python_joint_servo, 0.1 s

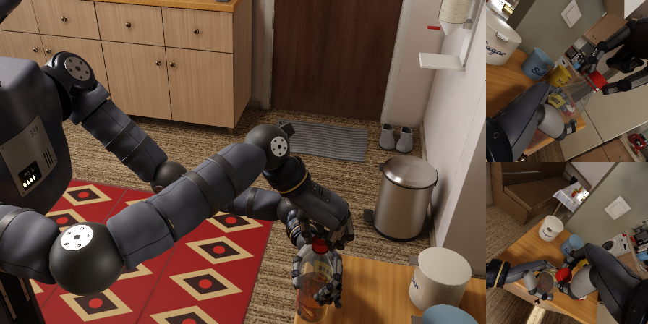R joints 92 10 -81 66 57 -77 55, 689 1 1101, 0 0 -100, 100 4 0, 24, tips 14 25 124, 23 63 125, 6 65 125, -10 40 61, -21 40 55. L joints 41 -1 -8 52 89 -56 4, 681 -29 1003, -17 -98 -7, -98 17 0, 29, tips 16 -23 122, 21 -70 124, 4 -63 125, -13 -69 121, -28 -99 105. Torso joints 736. Camera 703 -639 1714, -20 79 -58, 97 25 0
right.servo_j([1.598, 0.170, -1.415, 1.156, 1.002, -1.347, 0.965])
right.gripper.move(0.024)
right.move_thumb(0.014, 0.025, 0.124)
right.move_index(0.023, 0.063, 0.125)
right.move_middle(0.006, 0.065, 0.125)
right.move_ring(-0.010, 0.040, 0.061)
right.move_little(-0.021, 0.040, 0.055)
left.servo_j([0.724, -0.013, -0.143, 0.915, 1.545, -0.984, 0.068])
left.gripper.move(0.029)
left.move_thumb(0.016, -0.023, 0.122)
left.move_index(0.021, -0.070, 0.124)
left.move_middle(0.004, -0.063, 0.125)
left.move_ring(-0.013, -0.069, 0.121)
left.move_little(-0.028, -0.099, 0.105)
torso.move(0.736)

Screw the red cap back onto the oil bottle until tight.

right.servo_j([1.618, 0.028, -1.441, 1.011, 0.904, -1.574, 1.345])
right.gripper.move(0.009)
right.move_thumb(0.016, 0.040, 0.121)
right.move_index(0.022, 0.055, 0.122)
right.move_middle(0.006, 0.057, 0.122)
right.move_ring(-0.010, 0.040, 0.059)
right.move_little(-0.021, 0.040, 0.054)
left.servo_j([0.725, -0.014, -0.143, 0.913, 1.545, -0.984, 0.069])
left.gripper.move(0.014)
left.move_thumb(0.019, -0.052, 0.114)
left.move_index(0.020, -0.052, 0.120)
left.move_middle(0.005, -0.051, 0.121)
left.move_ring(-0.012, -0.066, 0.121)
